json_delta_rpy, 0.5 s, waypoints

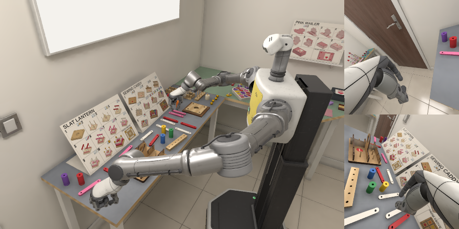R 559 -246 953, 4 2 -100, 93 37 5, 5, tips 16 36 134, 17 66 135, 7 47 80, -11 43 72. L 702 548 972, 0 0 -100, -90 -43 0, 6, tips 17 -34 123, 18 -67 124, 7 -47 80, -11 -43 71. Base. Camera 384 1064 1720, 12 -84 -52, -99 -16 2

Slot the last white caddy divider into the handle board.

{"right": {"position": {"x": -17.2, "y": -197.2, "z": -12.5}, "rotation": {"roll": -0.6, "pitch": 1.5, "yaw": -19.0}, "thumb": {"thumb_x": 0.2, "thumb_y": 0.0, "thumb_z": 0.0}, "index": {"index_x": -0.1, "index_y": 0.1, "index_z": 0.0}, "middle": {"middle_x": 0.0, "middle_y": -0.1, "middle_z": -0.3}, "ring": {"ring_x": 0.0, "ring_y": 0.0, "ring_z": 0.1}}, "left": {"position": {"x": 0.0, "y": -0.3, "z": 0.3}, "rotation": {"roll": 0.1, "pitch": 0.0, "yaw": 0.0}, "thumb": {"thumb_x": 0.3, "thumb_y": 0.0, "thumb_z": 0.1}, "index": {"index_x": 0.1, "index_y": 0.8, "index_z": -0.1}, "middle": {"middle_x": -0.1, "middle_y": -0.3, "middle_z": 0.3}, "ring": {"ring_x": 0.0, "ring_y": 0.0, "ring_z": 0.1}}, "base": {"forward": 0.0, "left": 0.2, "turn_left": 0.0}}
